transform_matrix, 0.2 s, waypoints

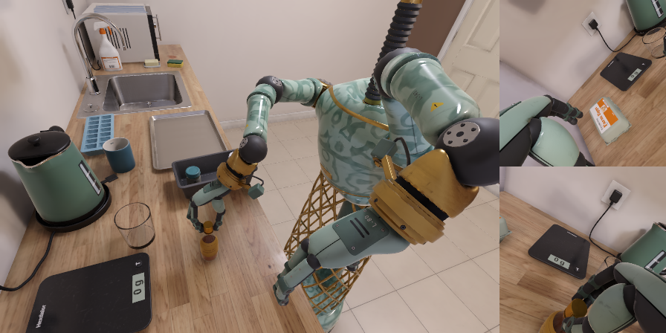R 501 99 113, 7 25 -97, 97 -26 0, 19, tips 13 22 105, 18 52 106, 4 54 105. L 406 334 278, 0 0 -100, -100 0 0, 81, tips 13 10 103, 18 -89 104, 3 -89 105. Camera 545 436 563, -29 -72 -64, -94 33 5
right matrix: 0.248 0.967 0.068 0.501 0.934 -0.257 0.249 0.099 0.258 0.001 -0.966 0.113; gripper: 0.019; thumb: 0.013 0.022 0.105; index: 0.018 0.052 0.106; middle: 0.004 0.054 0.105
left matrix: -0.001 -1.000 -0.002 0.406 -1.000 0.001 0.000 0.334 0.000 0.002 -1.000 0.278; gripper: 0.081; thumb: 0.013 0.010 0.103; index: 0.018 -0.089 0.104; middle: 0.003 -0.089 0.105

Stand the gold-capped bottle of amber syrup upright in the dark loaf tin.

right matrix: 0.247 0.967 0.067 0.501 0.934 -0.256 0.248 0.099 0.257 0.001 -0.966 0.113; gripper: 0.014; thumb: 0.012 0.022 0.105; index: 0.018 0.051 0.106; middle: 0.004 0.049 0.105
left matrix: -0.001 -1.000 -0.001 0.406 -1.000 0.001 0.001 0.334 -0.001 0.001 -1.000 0.278
